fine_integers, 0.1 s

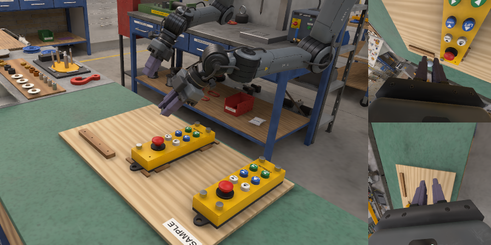R 431 -250 158, 54 0 -84, -78 -38 -49, 18. L 519 68 159, 51 -38 -77, 8 91 -41, 16. Base. Camera 911 820 565, -46 -75 -47, -87 50 5
43092,-25028,15850,-22896,15282,-6663,1828,51924,6831,15938,-528,25344,-5664,1632,0,0,0

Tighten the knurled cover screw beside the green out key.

43130,-24978,15866,-22903,15287,-6671,1828,52936,7655,15387,-5031,25742,-5862,46,-1,-6,2
